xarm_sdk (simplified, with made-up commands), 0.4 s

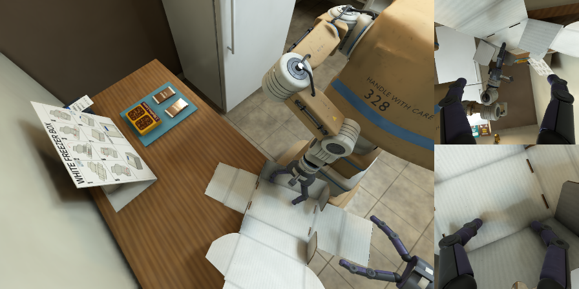R 413 -79 841, 44 -2 -90, -3 -100 0, 89, tips 0 -52 146, 0 54 147. L 415 144 961, 3 -92 -38, 99 -2 11, 126, tips 0 81 142, 0 -81 142. Base. Camera 667 -76 1574, -25 -38 -89, -73 67 -8
right.set_servo_cartesian([413.3, -79.4, 841.2, 179.8, -26.1, -1.5])
right.set_gripper_position(602)
right.move_thumb(0.0, -52.3, 145.8)
right.move_index(0.0, 53.6, 147.0)
left.set_servo_cartesian([414.6, 144.0, 960.6, 163.3, 66.5, 73.5])
left.set_gripper_position(850)
left.move_thumb(0.0, 81.1, 142.0)
left.move_index(0.0, -80.9, 142.4)
base.move(0.0, 0.0, 0.0)

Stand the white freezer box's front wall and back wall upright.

right.set_servo_cartesian([396.8, -78.8, 842.0, 179.8, -26.1, -1.6])
right.set_gripper_position(606)
right.move_thumb(0.0, -53.4, 145.8)
right.move_index(0.0, 53.2, 147.0)
left.set_servo_cartesian([414.4, 144.1, 960.4, 163.3, 66.5, 73.5])
left.move_index(0.0, -81.2, 142.3)
